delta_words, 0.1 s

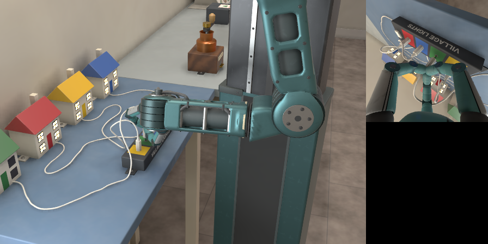R -96 533 945, -39 70 61, -63 28 -73, 1, tips 0 -10 137, 5 3 135, -9 5 137. Base. Camera 606, 0 48 88, 100 0 0

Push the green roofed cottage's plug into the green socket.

R down 6 tipaway 0 close 1t500508495i494496495m511494492 B500500500
